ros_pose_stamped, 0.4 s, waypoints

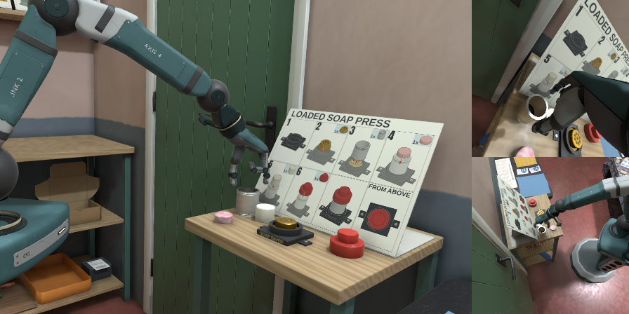R 559 277 89, 1 0 -100, 88 47 0, 50, tips 15 2 125, 15 92 125, 6 44 74. Camera 583 -729 324, -6 98 -17, 100 7 5
pose: {position: {x: 0.5588, y: 0.2770, z: 0.0891}, orientation: {x: 0.517, y: 0.856, z: 0.001, w: 0.003}}
gripper: {position: 0.0504}
thumb: {thumb_x: 0.0150, thumb_y: 0.0022, thumb_z: 0.1246}
index: {index_x: 0.0153, index_y: 0.0916, index_z: 0.1251}
middle: {middle_x: 0.0063, middle_y: 0.0435, middle_z: 0.0743}

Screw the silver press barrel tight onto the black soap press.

pose: {position: {x: 0.5538, y: 0.2841, z: 0.0821}, orientation: {x: 0.513, y: 0.858, z: 0.000, w: 0.002}}
gripper: {position: 0.0501}
thumb: {thumb_x: 0.0152, thumb_y: 0.0014, thumb_z: 0.1245}
index: {index_x: 0.0154, index_y: 0.0922, index_z: 0.1253}
middle: {middle_x: 0.0063, middle_y: 0.0437, middle_z: 0.0743}
